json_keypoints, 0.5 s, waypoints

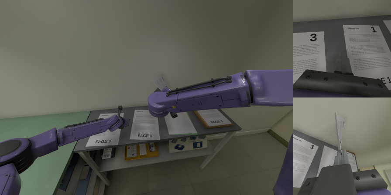R 572 -178 1206, 84 -39 -36, 4 -63 78, 2. L 644 60 931, 64 -27 -71, -39 -92 0, 0. Base. Camera 136 -13 1509, 80 -12 -59, -15 -99 0
{"right": {"points": [470.2, -131.1, 1249.2, 571.1, -171.6, 1197.2, 572.1, -185.1, 1214.0]}, "left": {"points": [566.3, 92.7, 1016.7, 639.6, 50.7, 930.9, 647.5, 69.1, 931.0]}, "base": [0.0, 0.0, 0.000]}

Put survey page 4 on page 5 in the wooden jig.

{"right": {"points": [492.5, -197.3, 1193.3, 595.5, -257.0, 1174.8, 597.0, -257.1, 1194.8]}, "left": {"points": [566.4, 92.7, 1016.7, 639.8, 50.7, 930.9, 647.6, 69.1, 930.9]}}
